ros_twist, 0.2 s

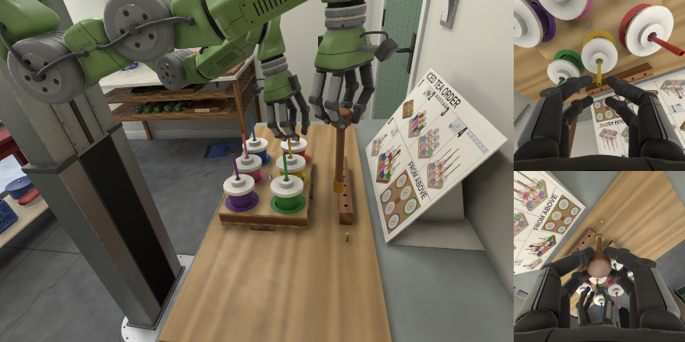R 608 -97 301, 1 0 -100, -72 -70 0, 12, tips 19 -14 146, 18 14 146, -18 16 146, -18 -17 146. L 503 37 202, 23 -12 -97, 46 89 0, 19, tips 18 17 147, 18 -18 147, -18 -17 147, -18 17 147. Base. Camera 579 -597 524, -23 80 -55, 97 20 -12

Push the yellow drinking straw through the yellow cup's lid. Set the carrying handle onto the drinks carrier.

right_twist: {linear: {x: -0.094, y: 0.138, z: 0.034}, angular: {x: 0.02, y: -0.01, z: 1.23}}
right_gripper: {position: 0.000}
right_thumb: {thumb_x: 0.000, thumb_y: 0.000, thumb_z: 0.000}
right_index: {index_x: 0.000, index_y: 0.000, index_z: 0.000}
right_middle: {middle_x: 0.000, middle_y: 0.000, middle_z: 0.000}
right_ring: {ring_x: 0.000, ring_y: 0.000, ring_z: 0.000}
left_twist: {linear: {x: -0.001, y: 0.038, z: 0.077}, angular: {x: 0.03, y: 0.02, z: 0.02}}
left_gripper: {position: 0.020}
left_thumb: {thumb_x: 0.000, thumb_y: 0.000, thumb_z: 0.000}
left_index: {index_x: 0.000, index_y: 0.000, index_z: 0.000}
left_middle: {middle_x: 0.000, middle_y: 0.000, middle_z: 0.000}
left_ring: {ring_x: 0.000, ring_y: 0.000, ring_z: 0.000}
cmd_vel: {linear: {x: 0.000, y: 0.000}, angular: {z: 0.00}}
